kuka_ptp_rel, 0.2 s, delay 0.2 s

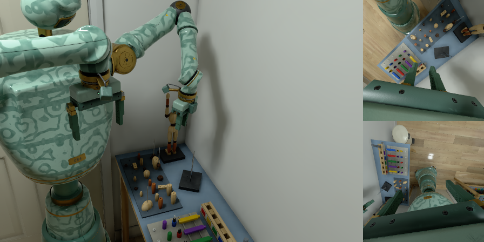R joints 123 17 -93 101 -94 109 -132, 348 -18 645, 0 1 -100, 0 -100 -1, 110. L joints 13 118 -39 139 115 -66 67, 211 404 430, -9 -4 -99, -28 96 -2, 31. Torso joints 515. Base. Camera 965 -336 1080, -61 60 -51, 67 74 7

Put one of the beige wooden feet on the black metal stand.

L: PTP_REL {A1 -1.59, A2 -2.15, A3 -9.27, A4 -1.59, A5 -10.03, A6 7.42, A7 2.39}
